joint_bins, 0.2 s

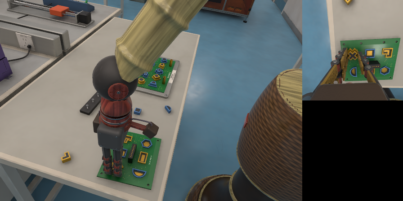R joints -39 34 31 80 0 34 25, 508 393 30, 0 0 -100, 25 -97 0, 28. Torso joints 261. Camera 335 660 531, 27 -71 -65, -90 -43 11

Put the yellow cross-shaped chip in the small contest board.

128 128 128 128 128 128 128 82 128
